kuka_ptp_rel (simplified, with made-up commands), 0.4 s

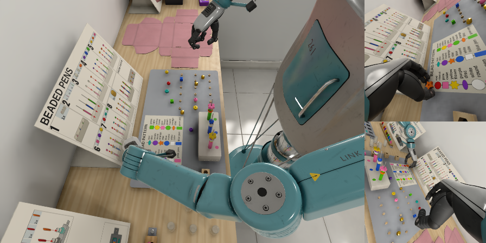R joints 77 72 -82 139 53 -59 45, 388 -209 212, 1 0 -100, 87 49 1, 18, tips 17 24 107, 17 70 108, 7 43 74. L joints 71 22 -93 49 107 -35 -43, 596 130 25, 0 0 -100, -57 82 0, 30, tips 15 -24 125, 24 -69 125, 6 -69 126. Torso joints 359. Base. Camera 438 398 660, 2 -55 -84, -100 -3 -1

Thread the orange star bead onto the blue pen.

R: GRIP(17.4)
L: PTP_REL {A1 -0.06, A2 -0.11, A3 0.08, A4 -0.23, A5 0.08, A6 -0.04, A7 -0.18}
L: GRIP(16.8)
L: SET_thumb({thumb_x -0.1, thumb_y -7.2, thumb_z 0.0})
L: SET_index({index_x 0.0, index_y 5.1, index_z 0.0})
L: SET_middle({middle_x 0.0, middle_y 6.1, middle_z 0.0})
